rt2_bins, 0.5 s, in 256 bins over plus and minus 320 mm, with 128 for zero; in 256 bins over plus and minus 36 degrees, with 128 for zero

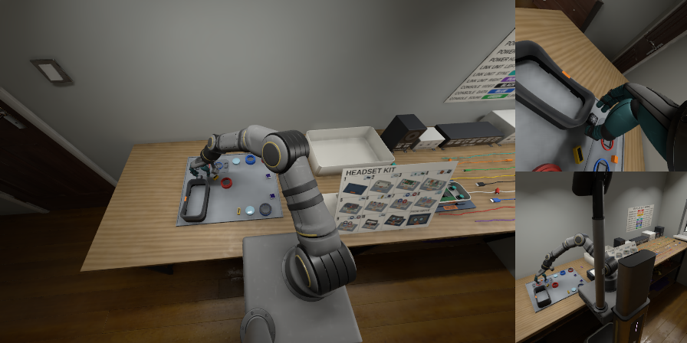R 474 359 883, 0 0 -100, 16 99 0, 38, tips 12 14 105, 18 64 105, 3 64 105. Base. Head -5 55. Camera 12 153 1537, 57 -5 -82, -9 -100 0

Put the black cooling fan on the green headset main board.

0 143 142 111 128 128 128 135 128 128 128 128 128 128 128 128 128 128 128 128 128 128
